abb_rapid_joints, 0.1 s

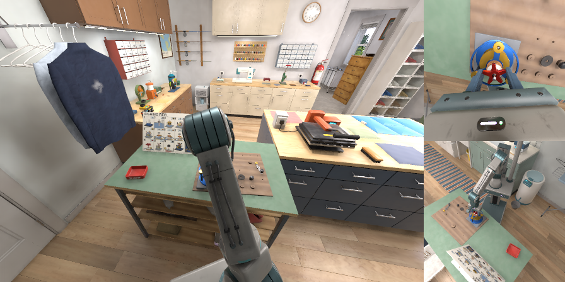R joints -18 29 -31 101 19 55 -13, 574 -50 976, 0 1 -100, -14 -99 -1, 51. Torso joints 509. Base. Camera 23 123 1540, 78 -26 -57, -31 -95 0
MoveAbsJ [-17.6,29.4,-31.3,100.5,19.0,55.0,-13.3], vmax, fine, tool0;
g_MoveTo 50.7;
Set_torso [508.5];
Set_base [0.0,0.0,0.0];

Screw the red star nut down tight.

MoveAbsJ [-19.1,29.7,-33.0,100.7,20.0,55.1,-10.8], vmax, fine, tool0;
g_MoveTo 40.8;
